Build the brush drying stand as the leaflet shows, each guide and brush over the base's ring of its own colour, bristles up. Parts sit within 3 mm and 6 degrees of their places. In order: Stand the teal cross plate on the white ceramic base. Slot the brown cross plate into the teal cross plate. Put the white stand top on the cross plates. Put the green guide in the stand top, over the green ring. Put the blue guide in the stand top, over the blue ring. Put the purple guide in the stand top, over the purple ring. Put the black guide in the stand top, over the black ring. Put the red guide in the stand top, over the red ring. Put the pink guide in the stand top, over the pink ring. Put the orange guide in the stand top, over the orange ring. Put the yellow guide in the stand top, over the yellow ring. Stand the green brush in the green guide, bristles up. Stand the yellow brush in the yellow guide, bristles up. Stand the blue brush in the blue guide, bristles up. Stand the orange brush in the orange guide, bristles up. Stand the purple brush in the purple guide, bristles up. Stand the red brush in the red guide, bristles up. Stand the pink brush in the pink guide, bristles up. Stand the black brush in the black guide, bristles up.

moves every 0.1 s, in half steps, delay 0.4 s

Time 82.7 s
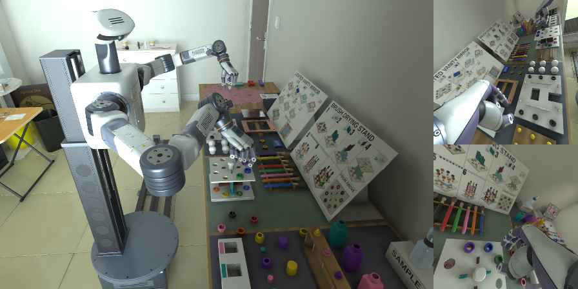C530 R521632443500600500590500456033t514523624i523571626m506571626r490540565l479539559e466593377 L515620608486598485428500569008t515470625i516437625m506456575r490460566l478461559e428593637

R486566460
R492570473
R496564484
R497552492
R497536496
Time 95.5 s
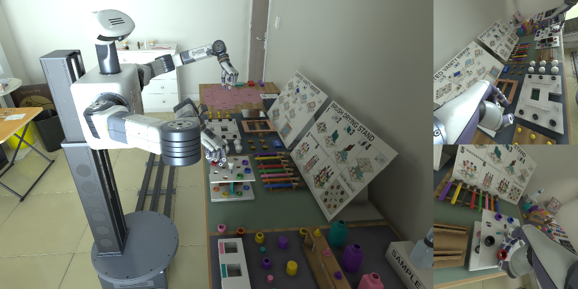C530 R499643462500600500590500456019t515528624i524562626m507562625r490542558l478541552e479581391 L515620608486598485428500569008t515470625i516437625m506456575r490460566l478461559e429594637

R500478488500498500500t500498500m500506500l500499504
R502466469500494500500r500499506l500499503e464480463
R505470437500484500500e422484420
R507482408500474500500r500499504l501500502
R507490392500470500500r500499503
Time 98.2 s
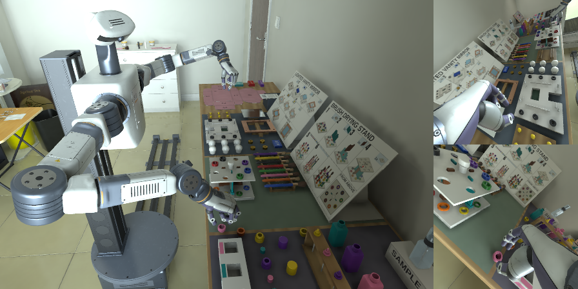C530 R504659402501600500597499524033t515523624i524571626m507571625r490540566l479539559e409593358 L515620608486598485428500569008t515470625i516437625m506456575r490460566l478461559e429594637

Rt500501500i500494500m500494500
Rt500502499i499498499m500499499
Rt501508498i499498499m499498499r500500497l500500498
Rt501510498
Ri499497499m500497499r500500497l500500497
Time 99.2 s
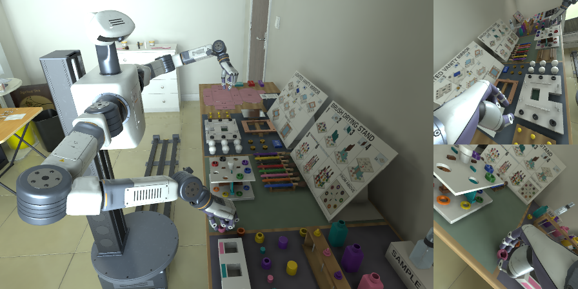C530 R504664402500600500597500524019t515529624i524562626m506563626r490540564l479539557e411593358 L515620608486598485428500569008t515470625i516437625m506456575r490460566l478461559e429594637

R517424578500494500500
R522438594500494500500t500507498l500500498
R523448602500494500500e594472511
R523452604500494500500r500501499l500501499e600464520
R523454604500494500500e603460528
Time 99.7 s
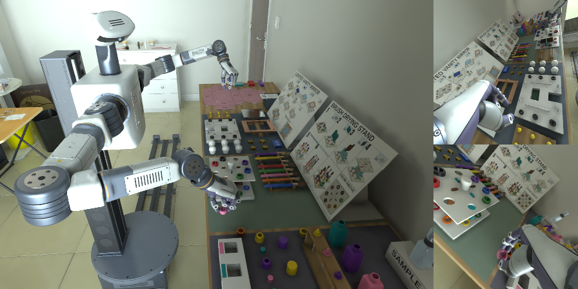C530 R506647409500600500596500526019t515529624i524562626m507563626r490540560l479540554e413593358 L515619608486598485428500569008t515470625i516437625m506456575r490460566l478461559e429594637

R523456604500494500500e604456538
R525456604500496500500
R523460606500496500500
R524468608502494500500
R522490596502494500500
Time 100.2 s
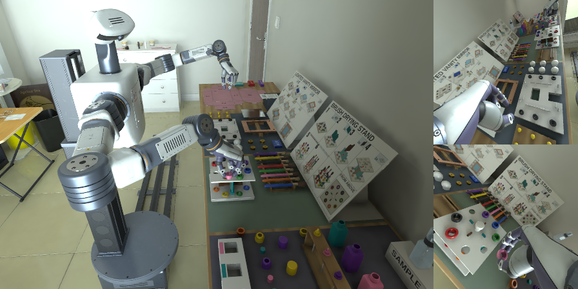C530 R511633435500600500595500532019t515529624i524562626m507563626r490541558l479541552e437585362 L515620608486598485428500569008t515470625i516437625m506456575r490460566l478461559e429594637

R518518580500494500500
R512542557500494500500
R507558535502494500500e532516528
R505562518e518518514
R501554508500496500500
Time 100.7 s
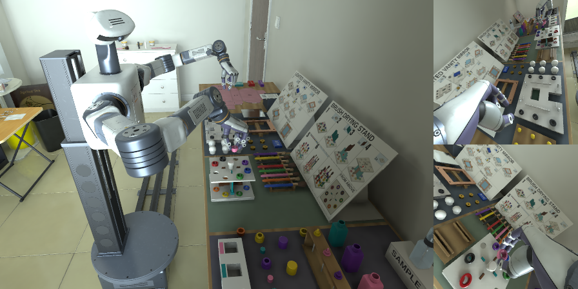C530 R518625462500600500593500536019t515529624i524562626m507563626r490542558l479541552e462575376 L515620608486598485428500569008t515470625i516437625m506456575r490460566l478461559e429594637

R500538502
hold
R500504500
hold
hold
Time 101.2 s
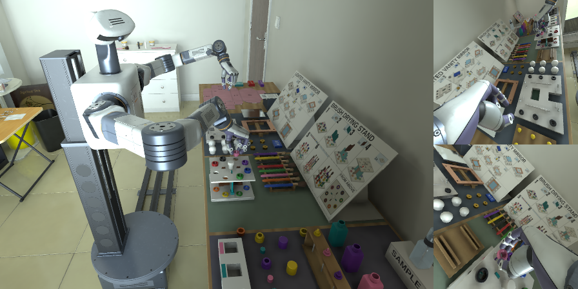C530 R520638471499600500592501540019t515529624i524562626m507563626r490542558l479541552e471579382 L515620608486598485428500569008t515470625i516437625m506456575r490460566l478461559e429594637

R500504498
R502508498
R500510500
R500510500
R500508500
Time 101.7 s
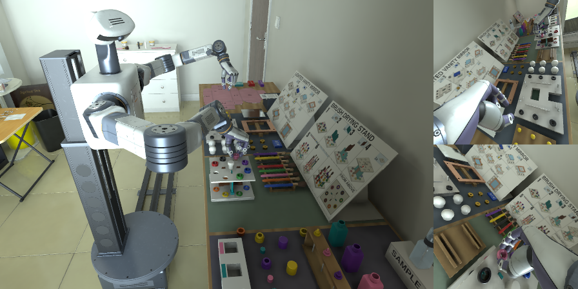C530 R519640471499600500591501541019t515529624i524562626m507563626r490542558l479541552e471580383 L515620608486598485428500569008t515470625i516437625m506456575r490460566l478461559e429594637

Rt502507499r499501499
hold
hold
R500500500t500504499i499498499m500498499
R500502500t499500500i500499500m500500501r501499500
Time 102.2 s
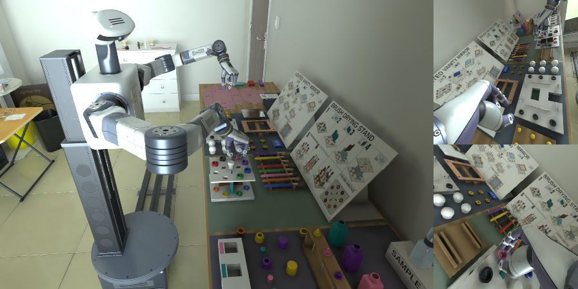C530 R520642471499600500591501541019t515529624i524562626m507563626r490542558l479541552e471581383 L515620608486598485428500569008t515470625i516437625m506456575r490460566l478461559e429594637

Rt499498500i500502500m500502500
Rt500496500i500504500m500505500
R500498500t500493499i500510499m500508499r500500502l500500502
R500492500t500495500i500508500r500499502
R500472498t500498500i500505500m500503500r499499506l500498505
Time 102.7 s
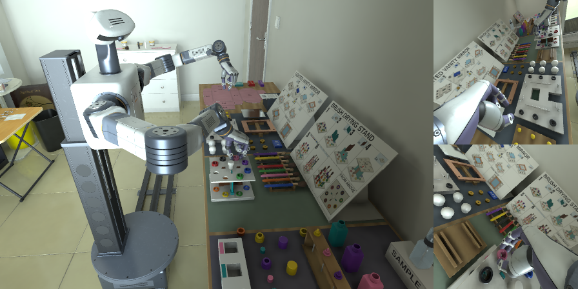C530 R520643471499600500591501541021t515528625i524562626m507564626r490542557l478541552e471581383 L515620608486598485428500569008t515470625i516437625m506456575r490460566l478461559e429594637

R500454488500502500500
R500446460500504500500r500500503l500500503
R500450427500506500500r500500502l501500502
R499470405500506500500r500500502
R497490393500506500500
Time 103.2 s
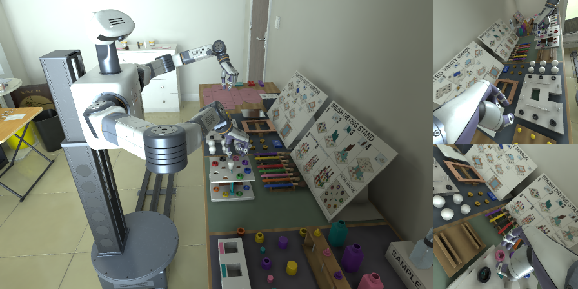C530 R520639471500600500591501541035t515522624i524571625m507571625r490540561l478540556e471580382 L515620608486598485428500569008t515470625i516437625m506456575r490460566l478461559e429594637

R499504391500506500500r500500502l500500501
R501508393500506500500l500500501
R501510393500506500500
R499510393500506500500
R499512391500506500500
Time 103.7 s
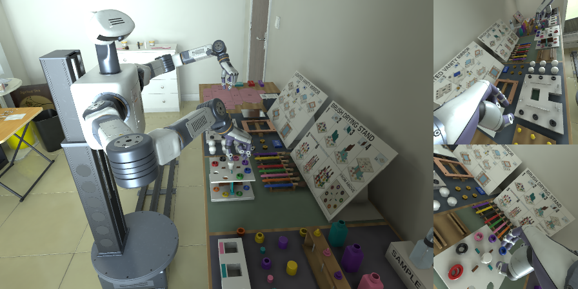C530 R519631449500600500593500536034t515522624i524571625m507571626r490540565l479539559e456580370 L515620608486598485428500569008t515470625i516437625m506456575r490460566l478461559e429594637

R499516391
R499526395500504500500
R500540403498506500500
R499552423498506500500
R500562443500506500500
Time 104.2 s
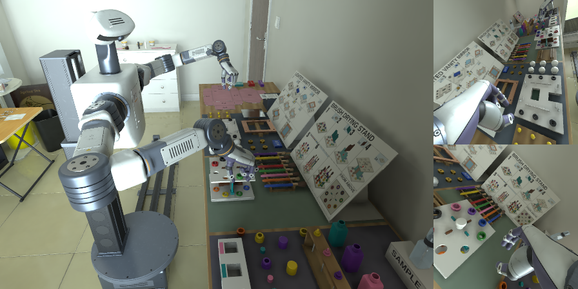C530 R519634421500600500595500531034t515522624i524571625m507571626r490540566l479539559e434587361 L515620608486598485428500569008t515470625i516437625m506456575r490460566l478461559e429594637

R501568462500506500500
R500572474
R498560488500504498500
R499544496
R500524500
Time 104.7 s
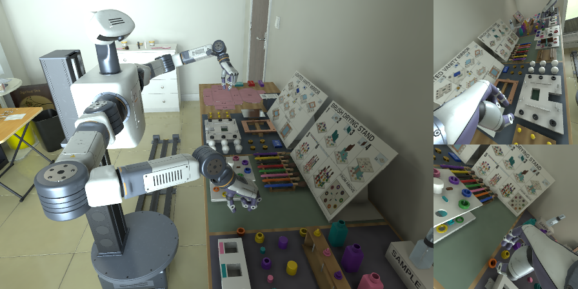C530 R519646401500600500596500526034t515522624i524571625m507571626r490540566l479539559e422590358 L515620608486598485428500569008t515470625i516437625m506456575r490460566l478461559e429594637

hold
hold
hold
R500514500
R500528500t500505500i500495500m500494500
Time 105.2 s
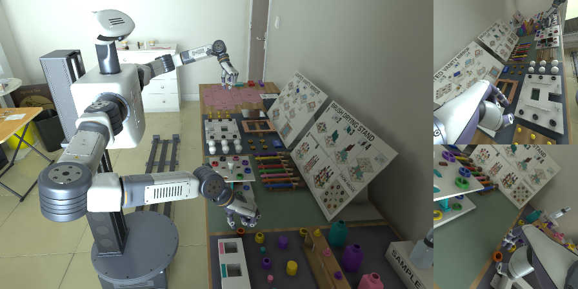C530 R519658398501600500597499524034t515522624i524571625m507571626r490540566l479539559e422591358 L515620608486598485428500569008t515470625i516437625m506456575r490460566l478461559e429594637

R500530500500500502500
R500524500t500505500i500495500m500494500
R500514500t500505500i500495500m500494500
R500508498t500504500i500495500m500494500
Rt500499500i500495500m500499500
R500502500i500494500
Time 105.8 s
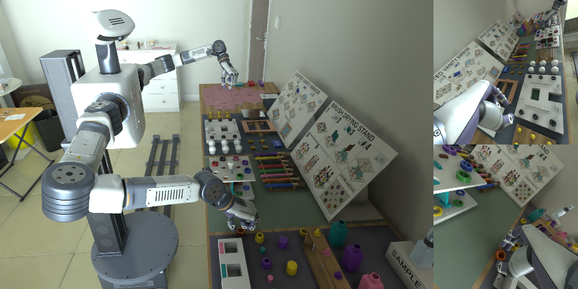C530 R519662398500600500597500524027t515526625i524568625m507567626r490540566l479539559e423591358 L515620608486598485428500569008t515470625i516437625m506456575r490460566l478461559e429594637

Ri499494500
Rt500506499i499499500m499496499
Rt501511498i499499499m499495498r500500498l500500498
R500488500t501509499i500500499m500496499r500500497
R500464502500496500500l501500497
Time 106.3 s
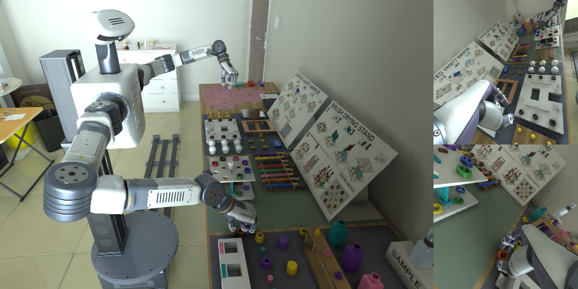C530 R519664398500600500597500524021t515526625i524561626m507564626r490540566l479539559e424591359 L515620608486598485428500569008t515470625i516437625m506456575r490460566l478461559e429594637

R496438513500492500500i500497499m500496499r500500497
R488420530500486500500t500507498l501501498
R481418551500480500500i499497499m499495498r500501498l500501498
R474428572500476500500m500495498r500501498
R468444585500476500500t500508498l500501498
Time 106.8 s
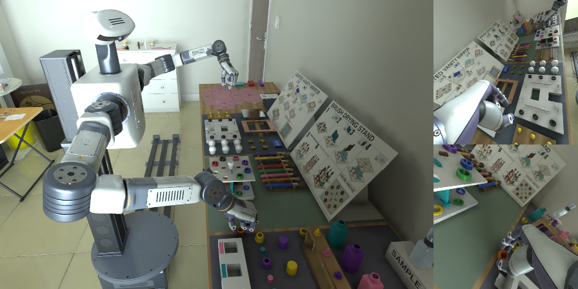C530 R519661398500600500597500525019t515528625i524561626m507563626r490540563l479539557e423591358 L515620608486598485428500569008t515470625i516437625m506456575r490460566l478461559e429594637

R465456592500478500500m500495498r500501498
R465460596500480500500t500509498i500497499
R464464598500480500500m500494498r500501498l500500499
R463470596500478502500l500500499
R465478594500476502500
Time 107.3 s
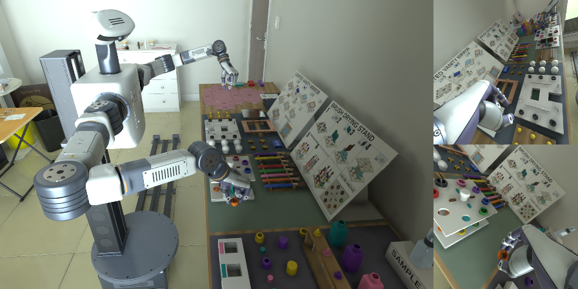C530 R513643413500600500591500541019t515528625i524561625m506563626r490541560l479540555e422590358 L515620608486598485428500569008t515470625i516437625m506456575r490460566l478461559e429594637

R468492587500476500500e548486513
R474512570500478500500e542490512
R482526547502484500500e530494512
R490536528502488502500e519504505
R495530511
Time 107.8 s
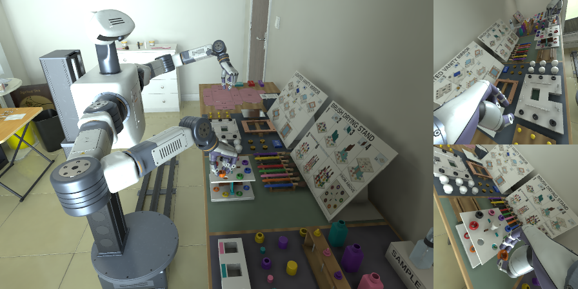C530 R504634438500600499581500558019t515528625i524561625m507562626r490542558l478541553e432589360 L515620608486598485428500569008t515470625i516437625m506456575r490460566l478461559e429594637

R498516502500496500500
hold
R500500500
hold
hold
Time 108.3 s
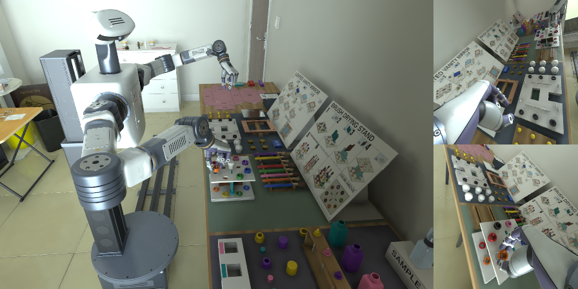C530 R500640449500600500573500569019t515528625i524561625m507562626r490542558l478541553e439588362 L515620608486598485428500569008t515470625i516437625m506456575r490460566l478461559e429594637

R500504500
R500508500
R500510500
R502510500
hold
R500504500
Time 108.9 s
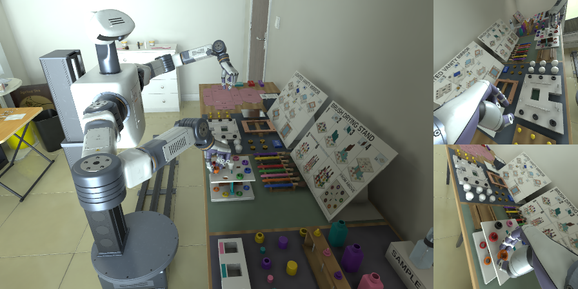C530 R500640449500600500572500569019t515528625i524561625m507562626r490542558l478541553e439588362 L515620608486598485428500569008t515470625i516437625m506456575r490460566l478461559e429594637

hold
hold
hold
Rt500504499i500499500m499497499
R500502500t500499500i500499500m500499500
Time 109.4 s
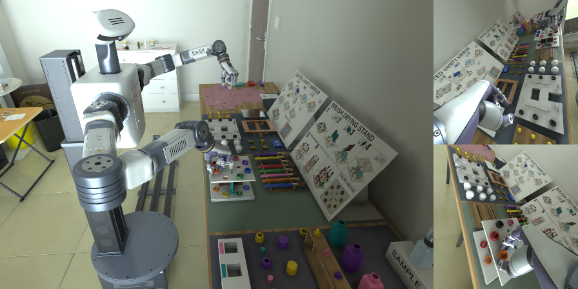C530 R500642449500600500572500569019t515528625i524561625m507562626r490542558l478541553e439588362 L515620608486598485428500569008t515470625i516437625m506456575r490460566l478461559e429594637

Rt500498500i500502500m500502500
Rt500496500i500504500m501505500
R500498500t500494500i500510500m500510500r500500502l500500502
R500492500t500495500r500498503
R500476500t500499500m499504500r500497504l501497503
R500456500m499500499r500498504l501498503
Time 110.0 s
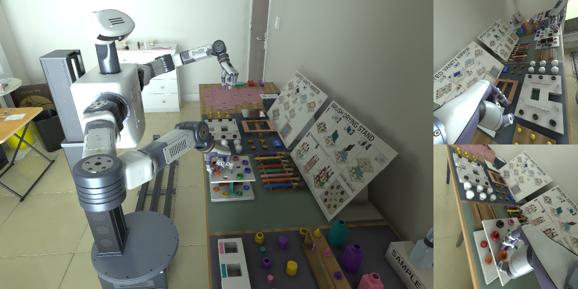C530 R500643449500600500572500569022t515526625i524561625m507563626r490542558l478541553e439588362 L515620608486598485428500569008t515470625i516437625m506456575r490460566l478461559e429594637

R500434500i499500500r500499503l500499504
R500416500
R500412500r500500502l500500502
R500422500
R502440500
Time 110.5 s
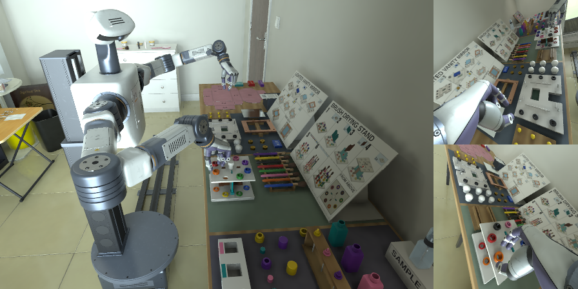C530 R500636449500600500572500569034t515522625i524571625m506571626r491539563l479539557e439587362 L515620608486598485428500569008t515470625i516437625m506456575r490460566l478461559e429594637

R500460500r500501501
R500478500
hold
hold
hold
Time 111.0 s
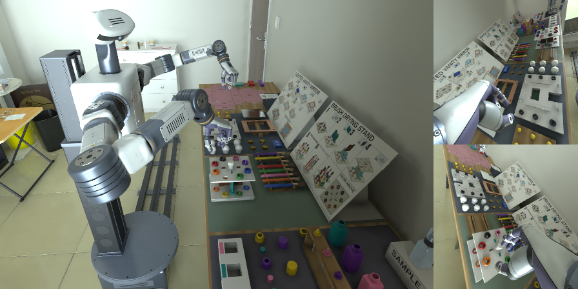C530 R500617449500600500572500569033t515522625i523570625m506571625r491539565l479539559e440583363 L515620608486598485428500569008t515470625i516437625m506456575r490460566l478461559e429594637

hold
R501500504505502503500
R501498508509504507500
R502496514516508510500
R503494520522512515500
R506490525529514520500
R510484529536518525500
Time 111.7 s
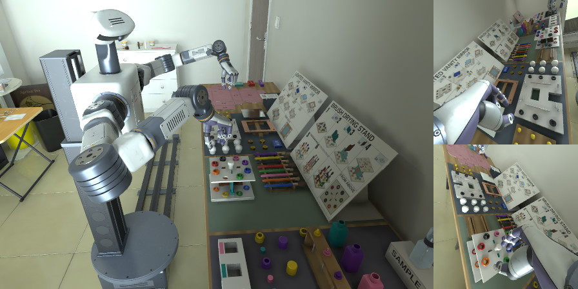C530 R500615449499600501572500569033t515522625i523570625m506571625r491540566l479539559e441583363 L515620608486598485428500569008t515470625i516437625m506456575r490460566l478461559e429594637

R515478532542522528500
R521470533549528533500
R529462530556532538500
R538454527561536544500
R553444519568540549500
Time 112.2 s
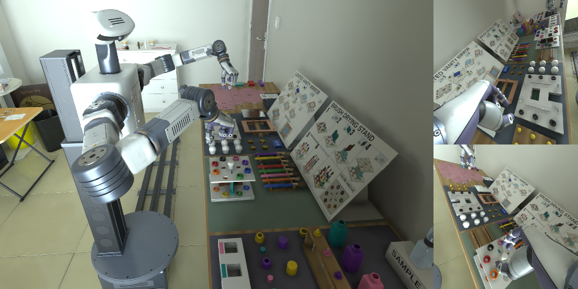C530 R500613456486596523580497560033t515522625i523570625m506571625r491540566l479539559e442584363 L515620608486598485428500569008t515470625i516437625m506456575r490460566l478461559e429594637

R568438508572544552500
R585434490575548558500
R603434469582552563500
R617440445586556564500
R631452416591562568500
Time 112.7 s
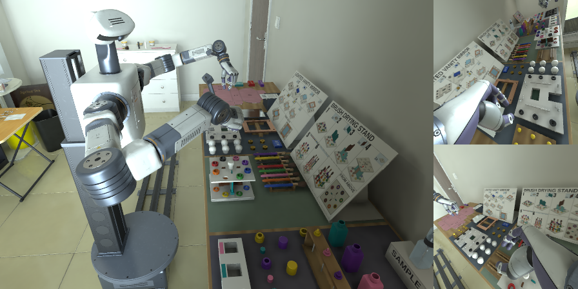C530 R509600465470562572594505534033t515522625i523570625m506571625r491540566l479539559e443586364 L515620608486598485428500569008t515470625i516437625m506456575r490460566l478461559e429594637

R640464389595564569500
R640478365599564569500
R636486349607564568500
R623490347614562564500
R607492357622560559500
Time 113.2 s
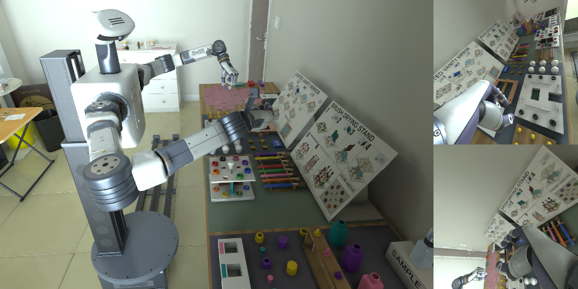C530 R538581456502483599589545506033t515522625i523570625m506571625r491540566l479539559e445590364 L515620608486598485428500569008t515470625i516437625m506456575r490460566l478461559e429594637

R591494372629558556500e539492519
R572502395635554551500e544492522
R553520420636552549500e546488524
R534536445636550549500e546486526
R516552471632550550500e545482530 Le500500500
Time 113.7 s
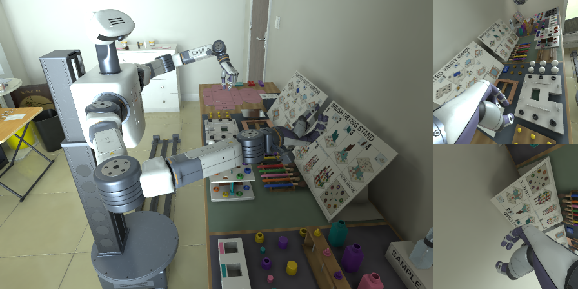C530 R574576415570435530558576530033t515522625i523570625m506571625r491540566l479539559e449592366 L515620608486598485428500569008t515470625i516437625m506456575r490460566l478461559e429594637

R498560500626550551500e545480532
R482562529619552552500e541478532
R467556549611552553500e537476531
R456542559599550557500e539480535
R456524549583542559500
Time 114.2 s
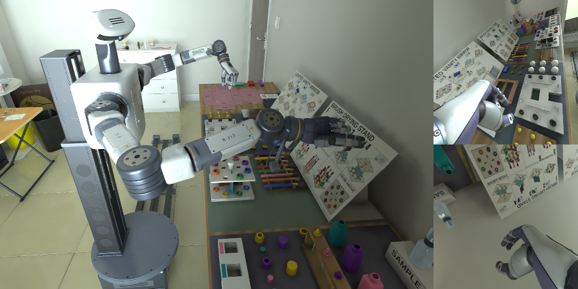C530 R587585392580498440558531576033t515522625i523570625m506571625r491540566l479539559e460589373 L515619608486598485428500569008t515470625i516437625m506456575r490460566l478461559e429594637

R469508521556524553500
R486500488534506538500e529500530
R495504468518492526500e530510528
R497514464513484520500e526514525
R495518468515482518500e522512523
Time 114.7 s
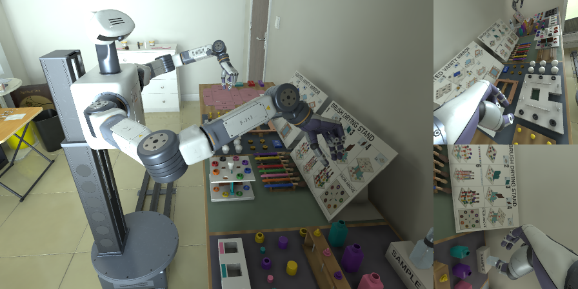C530 R576602403530584454583500556033t515522625i523570625m506571625r491540566l479539559e471584381 L515620608486598485428500569008t515470625i516437625m506456575r490460566l478461559e429594637

R493522477516482516500e515512520
R492526483516480514500e517512522
R490526489516480510500e514510516
R489528495518482510500e510508515
R489526495517484508500e510512515
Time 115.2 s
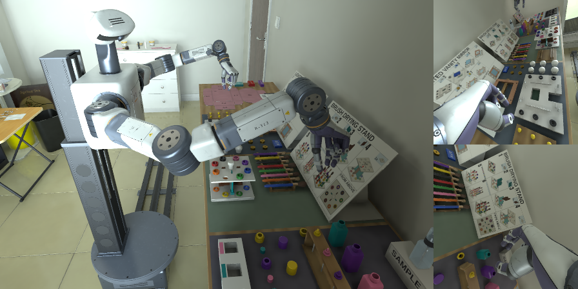C530 R573604398509596475579509561033t515522625i523570625m506571625r491540566l479539559e477585388 L515620608486598485428500569008t515470625i516437625m506456575r490460566l478461559e429594637

R492524499515486506500
R492522501513488504500
R492518501508490503500
R494512503506492501500
R496508503506494501500
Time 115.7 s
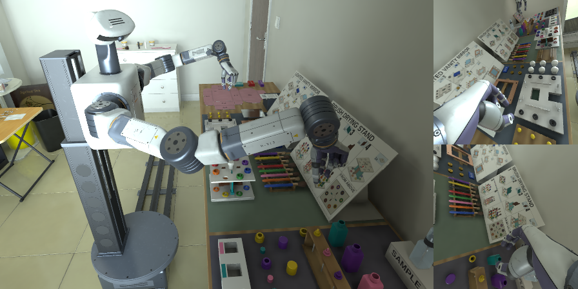C530 R570611396502600491566505575033t515522625i523570625m506571625r491540566l479539559e481588393 L515620608486598485428500569008t515470625i516437625m506456575r490460566l478461559e429594637

R498504500
hold
hold
R500524500
R500552500
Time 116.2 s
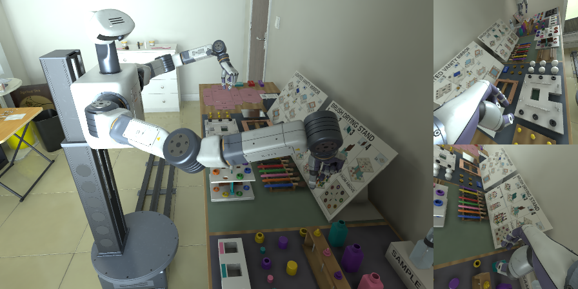C530 R569615397500600500559500581033t515522625i523570625m506571625r491540566l479539559e482589394 L515620608486598485428500569008t515470625i516437625m506456575r490460566l478461559e429594637

R500582498
R500600498
R500608498
R500608498
R500602500
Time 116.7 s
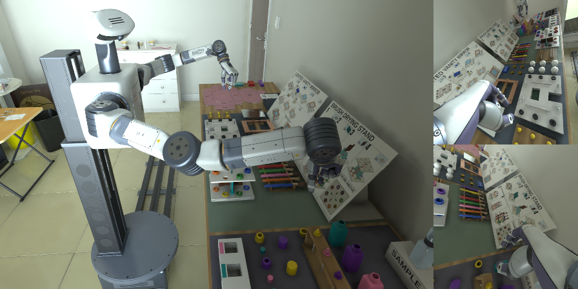C530 R568620397500600500559500581033t515522625i523570625m506571625r491540566l479539559e481593394 L515620608486598485428500569008t515470625i516437625m506456575r490460566l478461559e429594637

R500588500
R498568500
R498548502
R500524502
hold
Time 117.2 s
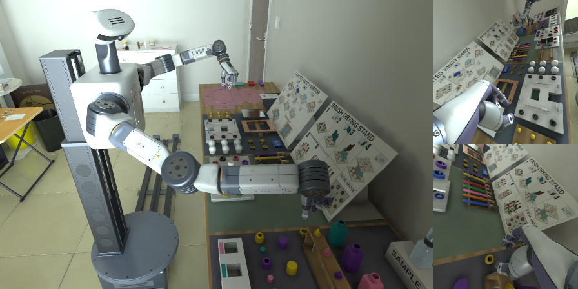C530 R568647397500600500559500581033t515522625i523570625m506571625r491540566l479539559e479606393 L515620608486598485428500569008t515470625i516437625m506456575r490460566l478461559e429594637

hold
hold
hold
R500514498
R500528498t500506500i500495500m500495500
